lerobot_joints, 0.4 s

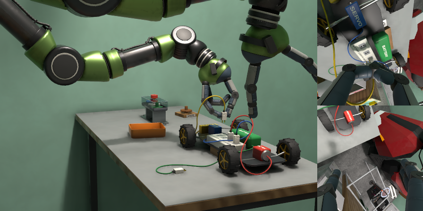R joints -12 67 34 8 -113 14, 811 -51 218, 45 8 -89, 89 -4 45, 126, tips 0 -75 146, 12 74 147, -12 74 147. L joints 15 37 68 42 -64 155, 760 275 115, 15 -40 -90, 95 -19 24, 0, tips 0 11 146, 12 22 97, -12 -12 146. Torso joints 605. Camera 494 -894 359, 7 98 -19, 100 -8 0
{"right_j1.pos": -12.1, "right_j2.pos": 67.5, "right_j3.pos": 34.3, "right_j4.pos": 8.4, "right_j5.pos": -113.2, "right_j6.pos": 13.8, "right_grip.pos": 100, "right_thumb_x.pos": 0.0, "right_thumb_y.pos": -74.8, "right_thumb_z.pos": 145.6, "right_index_x.pos": 11.5, "right_index_y.pos": 73.6, "right_index_z.pos": 146.7, "right_middle_x.pos": -11.5, "right_middle_y.pos": 73.6, "right_middle_z.pos": 146.7, "left_j1.pos": 15.1, "left_j2.pos": 36.8, "left_j3.pos": 68.5, "left_j4.pos": 41.8, "left_j5.pos": -64.4, "left_j6.pos": 155.0, "left_grip.pos": 0, "left_thumb_x.pos": 0.0, "left_thumb_y.pos": 10.9, "left_thumb_z.pos": 146.2, "left_index_x.pos": 11.5, "left_index_y.pos": 21.8, "left_index_z.pos": 97.5, "left_middle_x.pos": -11.5, "left_middle_y.pos": -12.4, "left_middle_z.pos": 145.7, "t1.pos": 604.6}

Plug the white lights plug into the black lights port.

{"right_j1.pos": -12.1, "right_j2.pos": 67.5, "right_j3.pos": 34.3, "right_j4.pos": 8.4, "right_j5.pos": -113.2, "right_j6.pos": 13.8, "right_grip.pos": 100, "right_thumb_x.pos": 0.0, "right_thumb_y.pos": -74.8, "right_thumb_z.pos": 145.6, "right_index_x.pos": 11.5, "right_index_y.pos": 73.6, "right_index_z.pos": 146.7, "right_middle_x.pos": -11.5, "right_middle_y.pos": 73.6, "right_middle_z.pos": 146.7, "left_j1.pos": 14.8, "left_j2.pos": 36.9, "left_j3.pos": 62.8, "left_j4.pos": 43.6, "left_j5.pos": -59.9, "left_j6.pos": 155.0, "left_grip.pos": 0, "left_thumb_x.pos": 0.0, "left_thumb_y.pos": 3.4, "left_thumb_z.pos": 143.5, "left_index_x.pos": 11.5, "left_index_y.pos": 21.2, "left_index_z.pos": 97.6, "left_middle_x.pos": -11.5, "left_middle_y.pos": 2.6, "left_middle_z.pos": 139.1, "t1.pos": 604.6}
